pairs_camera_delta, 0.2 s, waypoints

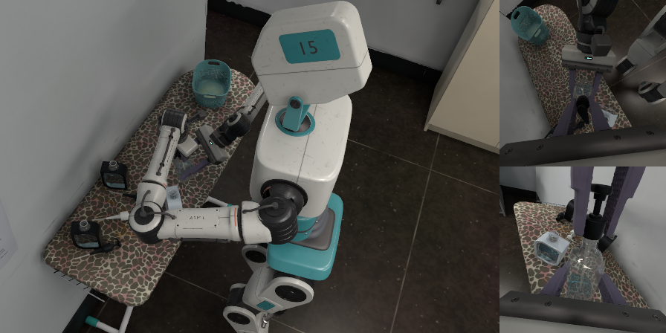R -239 4 1759, -80 54 27, -48 -84 25, 61. L -218 -41 1653, -5 31 95, 70 69 -19, 29. Base. Camera 2207, 10 -62 -78

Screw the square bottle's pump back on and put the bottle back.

R: position x=+0 y=-1 z=-5 rotation rx=+0.1 ry=-0.4 rz=+0.0 grip=-8 | L: position x=+0 y=+2 z=+2 rotation rx=-0.2 ry=-0.1 rz=+0.0 grip=-29 | base forward=+0 left=+0 turn_left=+0.0
